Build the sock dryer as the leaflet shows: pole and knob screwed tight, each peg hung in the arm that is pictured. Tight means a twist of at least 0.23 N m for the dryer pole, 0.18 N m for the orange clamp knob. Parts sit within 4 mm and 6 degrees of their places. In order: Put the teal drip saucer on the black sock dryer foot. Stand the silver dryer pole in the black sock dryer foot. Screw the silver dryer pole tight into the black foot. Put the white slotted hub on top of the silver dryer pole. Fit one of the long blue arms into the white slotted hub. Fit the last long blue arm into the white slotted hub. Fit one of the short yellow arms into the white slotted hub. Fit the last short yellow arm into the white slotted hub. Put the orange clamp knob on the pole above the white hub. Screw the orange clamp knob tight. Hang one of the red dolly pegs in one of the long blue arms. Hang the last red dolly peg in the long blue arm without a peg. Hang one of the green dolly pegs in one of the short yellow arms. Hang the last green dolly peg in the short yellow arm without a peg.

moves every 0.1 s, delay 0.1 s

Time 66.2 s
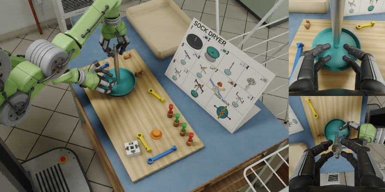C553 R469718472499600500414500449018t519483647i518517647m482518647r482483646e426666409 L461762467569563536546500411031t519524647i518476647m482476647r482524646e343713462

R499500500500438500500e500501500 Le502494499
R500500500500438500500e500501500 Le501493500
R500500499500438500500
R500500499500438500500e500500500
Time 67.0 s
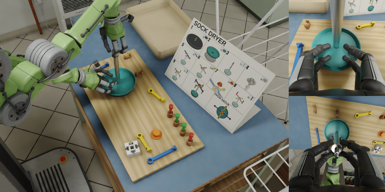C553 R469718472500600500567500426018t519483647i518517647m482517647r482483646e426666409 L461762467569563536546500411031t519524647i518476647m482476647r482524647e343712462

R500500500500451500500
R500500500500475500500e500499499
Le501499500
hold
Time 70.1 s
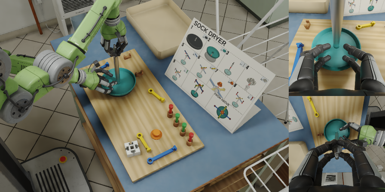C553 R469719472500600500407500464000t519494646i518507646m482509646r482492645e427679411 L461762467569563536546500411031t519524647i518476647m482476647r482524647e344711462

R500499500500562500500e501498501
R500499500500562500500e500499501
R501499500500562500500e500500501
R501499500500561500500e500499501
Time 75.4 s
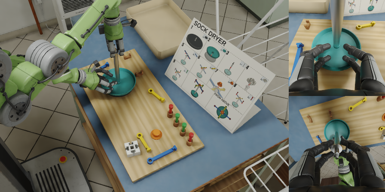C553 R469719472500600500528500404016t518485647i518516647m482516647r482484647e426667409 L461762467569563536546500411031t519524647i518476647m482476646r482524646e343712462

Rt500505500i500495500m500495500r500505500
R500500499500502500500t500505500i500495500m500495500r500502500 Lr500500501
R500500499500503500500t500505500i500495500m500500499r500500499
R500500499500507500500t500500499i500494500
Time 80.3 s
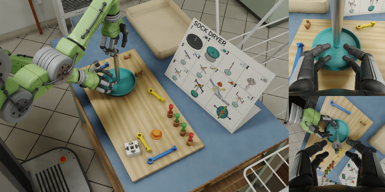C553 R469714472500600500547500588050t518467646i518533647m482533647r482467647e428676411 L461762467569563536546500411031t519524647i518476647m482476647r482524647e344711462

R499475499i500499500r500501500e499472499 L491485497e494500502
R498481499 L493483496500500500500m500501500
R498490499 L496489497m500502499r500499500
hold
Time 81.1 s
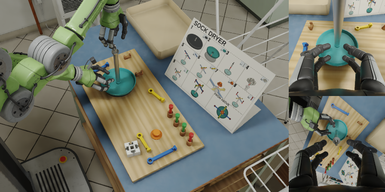C553 R469705472500600500547500588051t518467647i518533647m482533647r482467647e428665411 L458757466568564536547500412031t519524647i518476647m482476647r482524647e341711463

R498499498
hold
hold
R499500499
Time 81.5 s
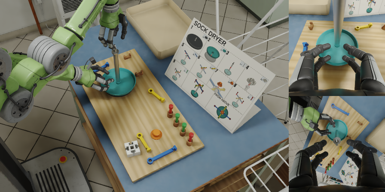C553 R469705472500600500547500588051t518467647i518533647m482533647r482467647e427665411 L457757466568564536547500412031t519524647i518476647m482476647r482524647e341711463

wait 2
R507504491500498499500t500495500i500505500m500505500r500495500 L492493508494497505500
R516510481500495499500t500494500i500506500m500506500r500494500 L483488518487493511500
R522520468500492500500 L475486534482490518500
R523527457500490500500 L470487547479488523500
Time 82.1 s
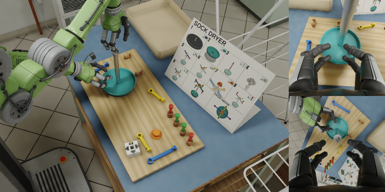C553 R474708467500600500543500590059t518462647i518537647m482537647r482463647e428668407 L453754471559575531552495415031t519524647i518476647m482476647r482524647e340710461

R518533449500488500500 L469487555474480525500
R512535446500486500500 L469488558472470525500
R508537445500484500500 L468487559477466522500
R507537446499483500500 L466486559483468517500
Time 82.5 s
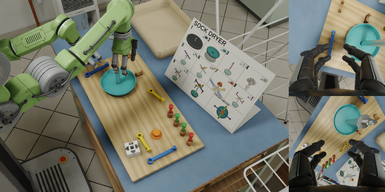C553 R480720449500600501529499596062t518461647i518539647m482539647r482461646e426675396 L441751491527595515574489434031t519524647i518476647m482476647r482524647e352708459

R506535447499483499500 L464485557490475511500
R505534445499482499500 L461484557495481507500
R504534444499483500500 L458485554498486504500
R504533444499485500500 L456486550499489503500
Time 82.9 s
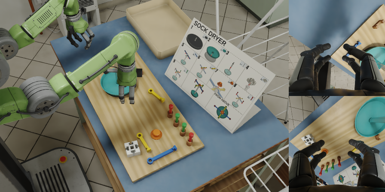C553 R484736423500600501500499600062t518461647i518539647m482539647r482461646e417684382 L424744517508600502595493470031t519524647i518476647m482476647r482524647e363703468

R504534444499487500500 L454489541499490504500
R504534444499488499500 L454492532499490505500
R504535448499489499500 L462496519499492505500
R503534455499491499500 L474499508499495505500
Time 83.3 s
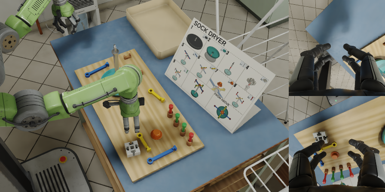C553 R485749403500600501483499599062t518461647i518539647m482539647r482461646e413688376 L408740532504600501598496482031t519524647i518476647m482476647r482524647e362700471

R502529469499494500500 L487501502
R501523482
R500513493500499499500
L499499500
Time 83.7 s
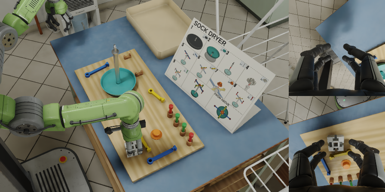C553 R486762389500600500474499597062t518461647i518539647m482539647r482461646e411692374 L401740534500600500599500486031t519524647i518476647m482476647r482524647e362699471

L498499500500499500500
R499499499499500500500
hold
hold
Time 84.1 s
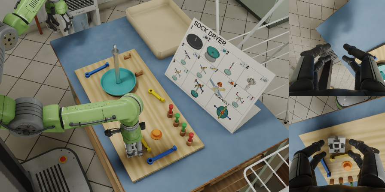C553 R486762389500600500473500596062t518461647i518539647m482539647r482461646e411692374 L401740534500600500599500487031t519524647i518476647m482476647r482524647e362699471

hold
hold
R500500500
hold
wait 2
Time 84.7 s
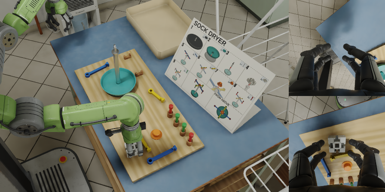C553 R486763389500600500474500596062t518461647i518539647m482539647r482461646e411692374 L401740534500600500599500487031t519524647i518476647m482476647r482524647e362699471

R499506500
R499513500
R498515500
R499512500
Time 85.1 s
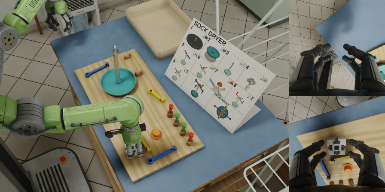C553 R486766389500600500474500596062t518461647i518539647m482539647r482461646e411693374 L401740534500600500599500487031t519524647i518476647m482476647r482524647e362699471

R499508500
hold
hold
R499499499
hold
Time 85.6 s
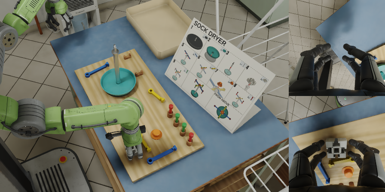C553 R486769389500600500474500596062t518461647i518539647m482539647r482461646e411694374 L401740534500600500599500487031t519524647i518476647m482476647r482524647e362698471

hold
Rt500505500i500495500m500495500r500505500
hold
Rt500505500i500495500m500495500r500505500
Rt500505500i500495500m500495500r500505500
Rt500505500i500495500m500495500r500505500
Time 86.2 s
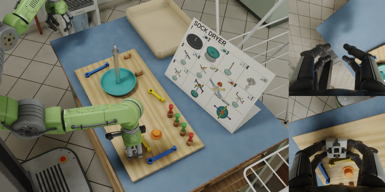C553 R486769389500600500474500596053t518466647i518535647m482535647r482465647e411694374 L401740534500600500599500487031t519524647i518476647m482476647r482524647e362699471

Rt500505500i500494500m500495500r500505500
Rt500503499i500494499m500495499r500504499
Rt500509498i500487497m500487497r500512498
Rt500514496i500479494m500479494r500520495
Rt500515496i500479494m500479494r500521494
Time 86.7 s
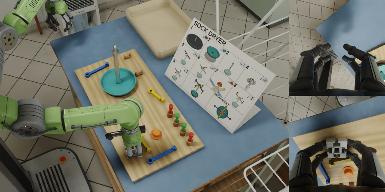C553 R486769389500600500474500596047t518469647i518532647m482531646r482468647e411694374 L401740534500600500599500487031t519524647i518476647m482476647r482524647e362699471

hold
hold
R499486499r500520495
R499473501
R498463511
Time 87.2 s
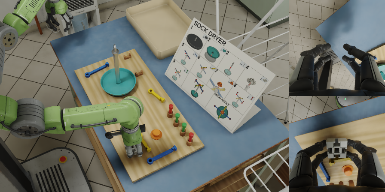C553 R486765389500600500474500596047t518469646i518531647m482531646r482469646e411694374 L401740534500600500599500487031t519524647i518476647m482476647r482524647e362699471

R496460524e502484503
R494458537500501500500
R491459547
R491460552500501501500e511493512
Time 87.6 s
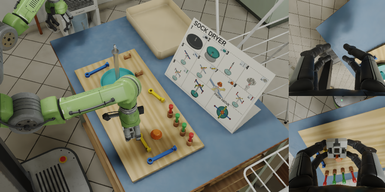C553 R484747403501600500474500597047t518469646i518531647m482531646r482469646e411687376 L401740534500600500599500487031t519524647i518476647m482476647r482524647e362698471

R491459553
R490459552e516491518
R489458551501501501500e516488521
R488457551e517486523
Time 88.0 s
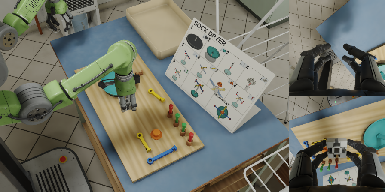C553 R480731425500600500475501597047t518469646i518531647m482531646r482469646e417683383 L401740534500600500599500487031t519524647i518476647m482476647r482524647e362699471

R488456550e517483526
R487457550500501500500e515478528
R486458551
R486461552
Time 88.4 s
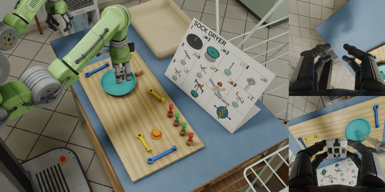C553 R476715443501600499477501597047t518469646i518531647m482531646r482469646e422677391 L401740534500600500599500487031t519524647i518476647m482476647r482524647e362698471

R486465553501501501500
R486474550
R488484544501501500500e506483529
R492497529e503492518
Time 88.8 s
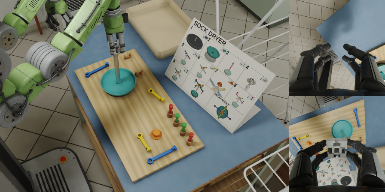C553 R470702467500600499478501598047t518469646i518531647m482531646r482469646e427664409 L401740534500600500599500487031t519524647i518476647m482476647r482524647e362698471

R496505514e501500508
R498508503e500502501
R500504500e500501499
Re500500499
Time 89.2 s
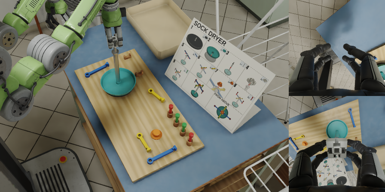C553 R469704472500600499478501598047t518469646i518531647m482531646r482469646e427664411 L401740534500600500599500487031t519524647i518476647m482476647r482524647e362698471

hold
hold
hold
R499499498
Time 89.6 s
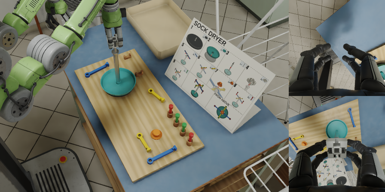C553 R469704472500600500478500598047t518469646i518531647m482531646r482469646e427664411 L401740534500600500599500487031t519524647i518476647m482476647r482524647e362698471

R499500498
R499503497
R500505497500500499500
R500505498
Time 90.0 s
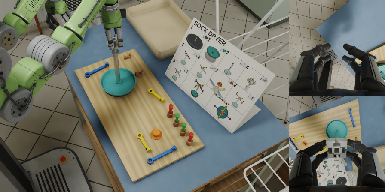C553 R469705472500600500478500598047t518469646i518531647m482531646r482469646e427664411 L401740534500600500599500487031t519524647i518476647m482476647r482524647e362698471

R499505499
R499505499
R499505498
R499505498
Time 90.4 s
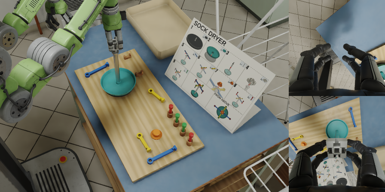C553 R469708472501600499478501598047t518469646i518531647m482531646r482469646e427666410 L401740534500600500599500487031t519524647i518476647m482476647r482524647e362698471

R499506498
R500505499
R500505499
R500505499
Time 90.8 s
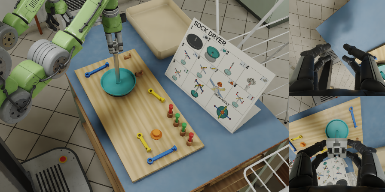C553 R469711472501600499478501598047t518469646i518531647m482531646r482469646e426668410 L401740534500600500599500487031t519524647i518476647m482476647r482524647e362698471

R499506498
R499505498
R499505498
R499505499
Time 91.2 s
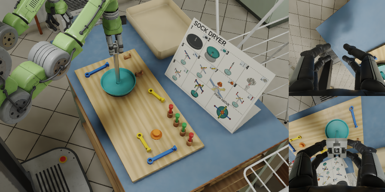C553 R469713472501600500478501598047t518469646i518531647m482531646r482469646e426670410 L401740534500600500599500487031t519524647i518476647m482476647r482524647e362698471

R500505499
R500505498
R500504498
hold
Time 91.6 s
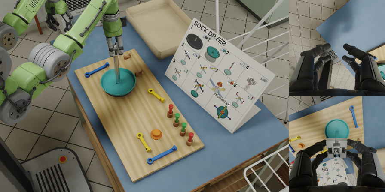C553 R469715472501600500478501598046t518469646i518531646m482531646r482469646e426671410 L401740534500600500599500487031t519524647i518476647m482476647r482524647e362698471

hold
Rt500511497i500484496m500485496r500515496
Rt500504499i500495499m500495499r500505499
Rt500499500i500501500m500501500r500499500
R499500499t500499500i500501500m500501500r500499500
R499493499t500498500i500502500m500502500r500499500
R499484498t500498500i500502500m500502500r500498500
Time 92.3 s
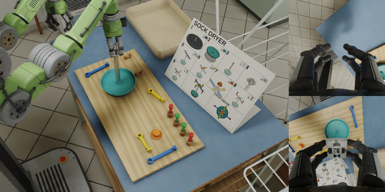C553 R469714472501600499478501598051t518467646i518533647m482533646r482466646e426671410 L401740534500600500599500487031t519524647i518476647m482476647r482524647e362698471

R500480498t500495500i500505500m500505500r500495500
R499482498t500496500i500504500
R499489499r500497500
R499495499
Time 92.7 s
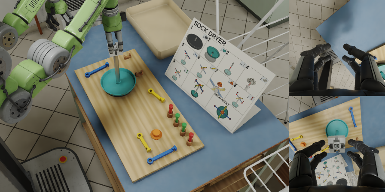C553 R469708472501600500478501598059t518462646i518537647m482537646r482463646e426667410 L401740534500600500599500487031t519524647i518476647m482476647r482524647e362698471

hold
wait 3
R500499498
R500499497
hold
